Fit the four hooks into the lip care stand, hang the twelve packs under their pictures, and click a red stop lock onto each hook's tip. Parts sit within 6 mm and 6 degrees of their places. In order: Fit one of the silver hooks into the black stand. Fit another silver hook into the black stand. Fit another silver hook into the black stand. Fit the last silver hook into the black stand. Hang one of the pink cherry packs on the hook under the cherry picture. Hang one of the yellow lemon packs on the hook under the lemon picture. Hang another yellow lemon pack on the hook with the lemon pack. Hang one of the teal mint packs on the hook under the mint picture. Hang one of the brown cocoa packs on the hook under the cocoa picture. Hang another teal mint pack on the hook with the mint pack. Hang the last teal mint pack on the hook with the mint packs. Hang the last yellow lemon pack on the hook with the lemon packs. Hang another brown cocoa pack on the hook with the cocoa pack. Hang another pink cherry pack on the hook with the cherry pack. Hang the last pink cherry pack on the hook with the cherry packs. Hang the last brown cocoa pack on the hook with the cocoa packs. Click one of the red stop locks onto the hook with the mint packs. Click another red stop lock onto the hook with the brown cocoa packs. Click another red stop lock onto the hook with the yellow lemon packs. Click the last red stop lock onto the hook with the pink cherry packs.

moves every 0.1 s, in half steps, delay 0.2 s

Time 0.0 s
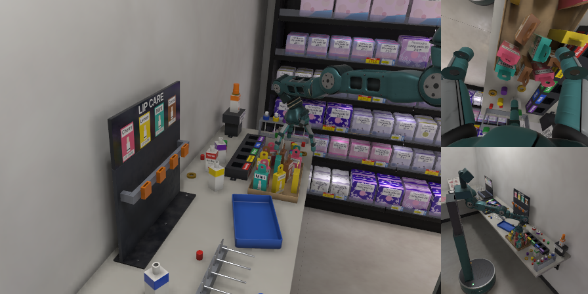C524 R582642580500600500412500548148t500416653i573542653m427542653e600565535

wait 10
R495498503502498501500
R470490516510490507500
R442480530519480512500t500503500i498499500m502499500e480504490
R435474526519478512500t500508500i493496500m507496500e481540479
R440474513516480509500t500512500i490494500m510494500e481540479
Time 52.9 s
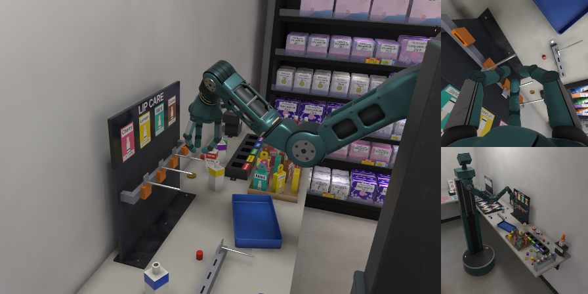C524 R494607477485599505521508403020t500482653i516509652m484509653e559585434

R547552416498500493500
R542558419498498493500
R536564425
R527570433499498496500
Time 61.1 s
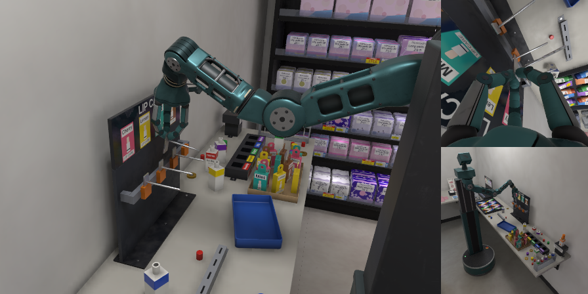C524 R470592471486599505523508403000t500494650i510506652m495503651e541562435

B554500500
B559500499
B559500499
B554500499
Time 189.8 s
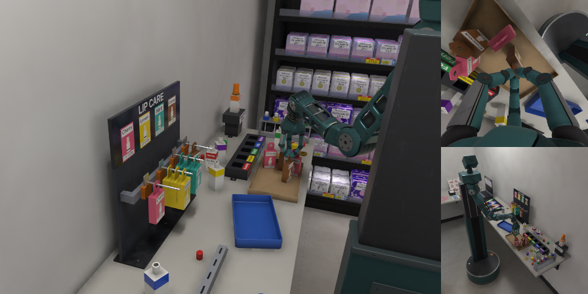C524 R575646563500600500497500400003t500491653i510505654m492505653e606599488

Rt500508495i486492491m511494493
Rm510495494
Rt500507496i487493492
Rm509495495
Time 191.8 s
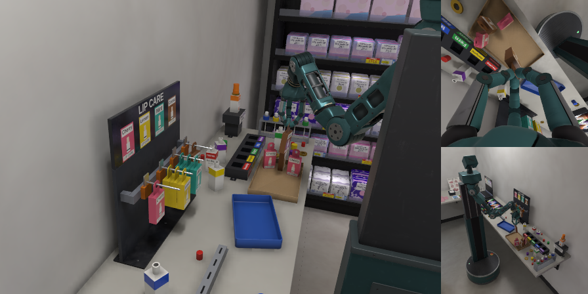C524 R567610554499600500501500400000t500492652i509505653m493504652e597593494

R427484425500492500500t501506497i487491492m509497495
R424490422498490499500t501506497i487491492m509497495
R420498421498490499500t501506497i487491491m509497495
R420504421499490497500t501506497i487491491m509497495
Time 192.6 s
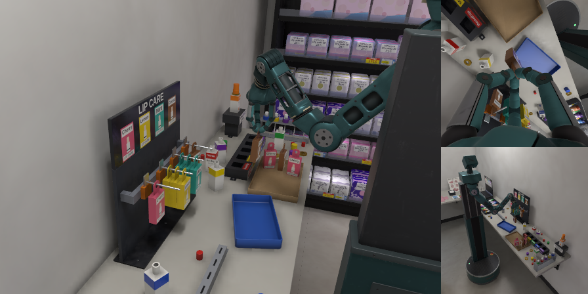C524 R534608522502600500515499401000t500492652i509505653m493504652e580591479

R423520436497492497500t501506497i487491491m509498495
R427522444499494497500t501506497i487491491m509497495
R434524456499494496500t501506497i487491491m509498495
R442522470499494496500t501506497i487491492m509498496
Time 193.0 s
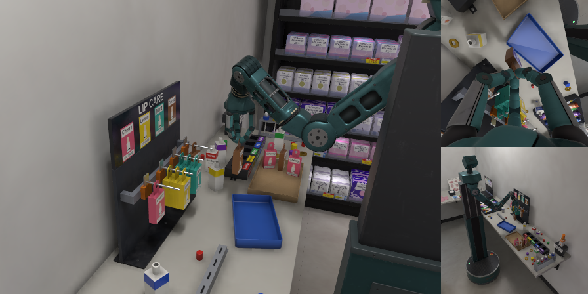C524 R517612508505600498521497402000t500492652i509505653m493504652e572587473

R451512489t501506497i487491492m509498496
R461504505t501506497i487491492m509498496
R472498508t501506497i487491491m509498495
R483498507t501506497i487491491m509498495
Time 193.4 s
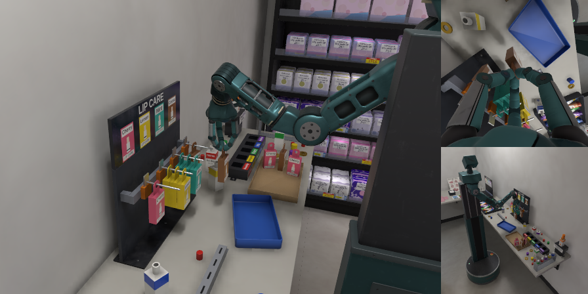C524 R506615505508600498523497403000t500492652i509505653m493504652e565581471

Rt501506497i487491491m509498495
R497500501499500502500t501506497i487491491m508498496
Rt501506497i487491491m508498496
Rt501506497i487491491m508498496
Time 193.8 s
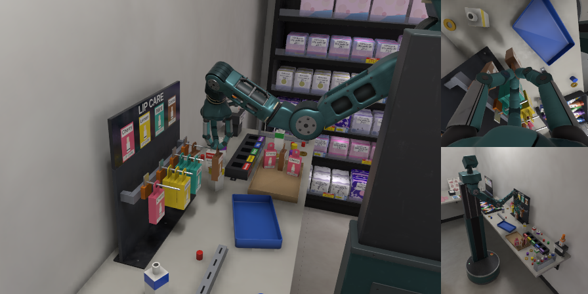C524 R504615506507600498523496403000t500492652i509505653m493504652e564579472

Rt501506497i487491491m508498496
Rt501506497i487490491m508498496
Rt501506497i487490491m508498496
Rt501506497i487490491m508498496
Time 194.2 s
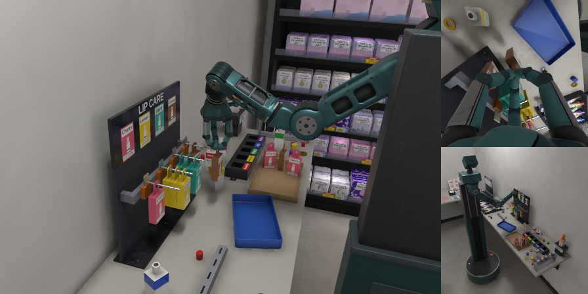C524 R504615506507600498523496403000t500492652i508505652m493504652e564579472

Rt501506497i487490491m508499496
R492500500t501506497i487490491m508499496
R485500502500498500500t501506497i487490491m508499496
R482500503t501506497i487490491m508499496
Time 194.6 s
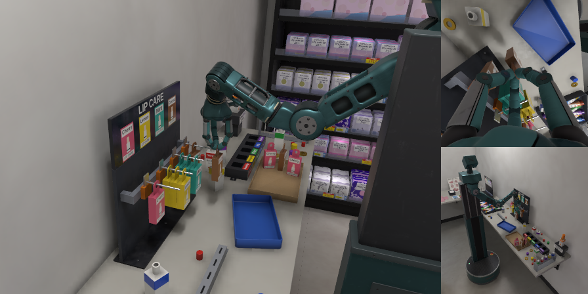C524 R504615506507600498523496403000t500492652i508505652m493504652e564579472

R484500503t501506497i487490491m508499496
R484496503t501506497i487490491m508499496
R484494503t501506497i487490491m508499496
R477494507t501506497i487490491m508499496
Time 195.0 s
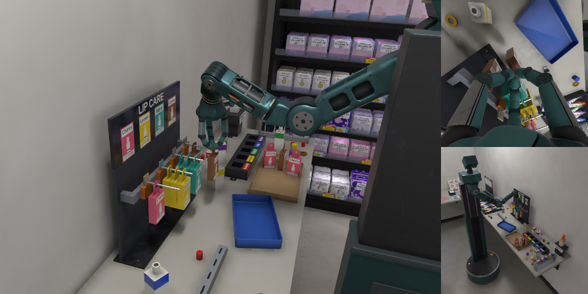C524 R500615507507600498524496403001t500492652i508505652m493504652e561576473

R467498511t501506497i487490491m508499496
R463498511t501506497i487490491m508499497
R463498511t501506497i487490491m508499497
R472500508500500500500t501506497i487490491m508499497
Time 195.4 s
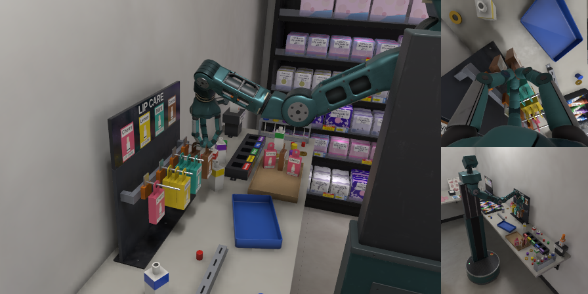C524 R494615508507600498524496403001t500492652i508505652m493504652e556569474

R484500505t501506497i487490491m508499496
R493500502t501506497i487490491m508499496
Rt501506497i487490491m508499496
Rt501506497i487490491m508499496
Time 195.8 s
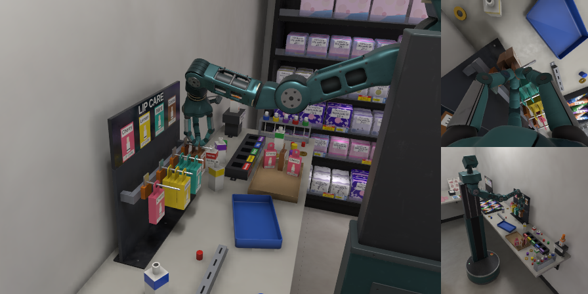C524 R489615510507600498524496403001t500492652i508505652m493504652e552562475

Rt501506497i487490491m508499496
Rt501505497i489491492m507500497
Rt500502499i495496497m503500499
Rt500499500i501500500m499500500
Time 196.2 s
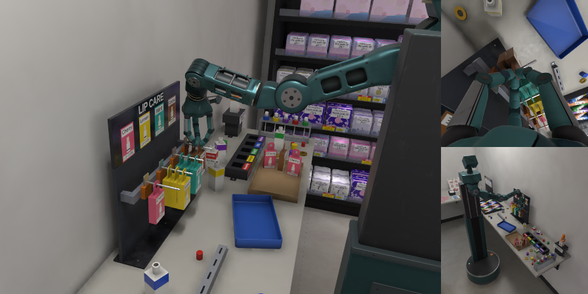C524 R489615510507600498524496403001t500492652i509505652m493504652e553562475

Rt500499500
Rt500498500i501501500m498501500
Rt500498500i501501500m498501500
Rt500496500i503502500m496502500
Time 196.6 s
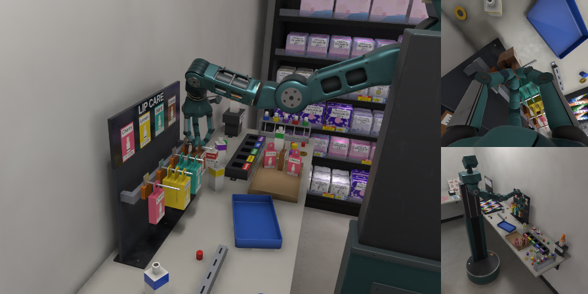C524 R489615510507600498524496403004t500491652i510506653m492505652e553562475

hold
Ri503502500m498501500
Ri501501500
hold
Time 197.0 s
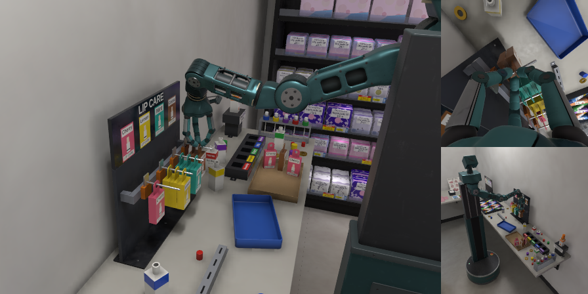C524 R489615510507600498524496403012t500487652i513508653m488507652e553562475

hold
R500494500
R502486501
R507476498t500499500
R518472495
R544474486m499501501
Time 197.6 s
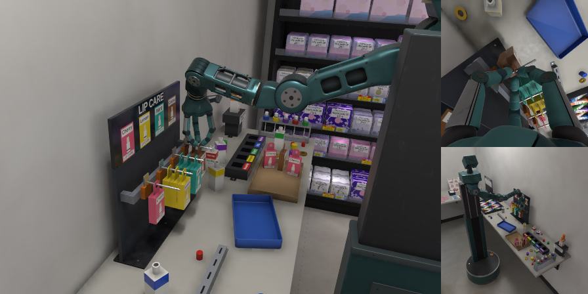C524 R490613510507600498524496403012t500487652i513508653m488507652e553563475

R570480482t500496501i502501500m496502501
R585486497t500494501i504502500m495503501
R588492519500502500500m496503500
R588498542
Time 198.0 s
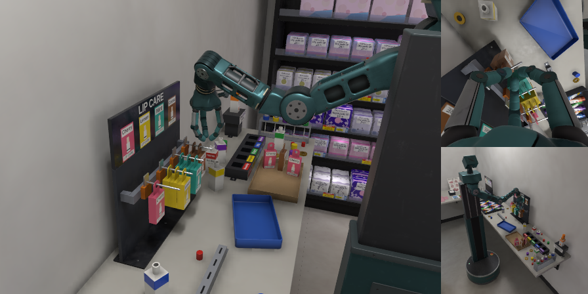C524 R498608507506600498524497403014t500485652i514508653m487508653e558572474

R582502559498504499500
R577506574
R575508582500504500500
R571510587500504500500
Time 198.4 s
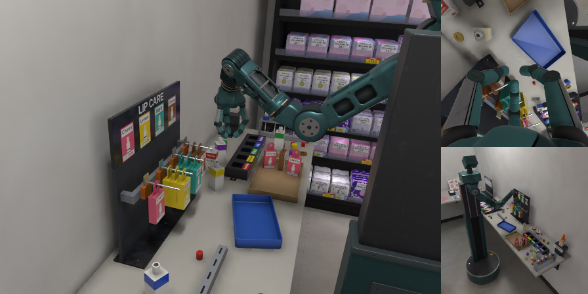C524 R518607517505600498522496402023t500480653i517510653m483510653e571584479

R566512590500504500500
R561514592502504501500
R556518595502504501500
R554522596501506503500
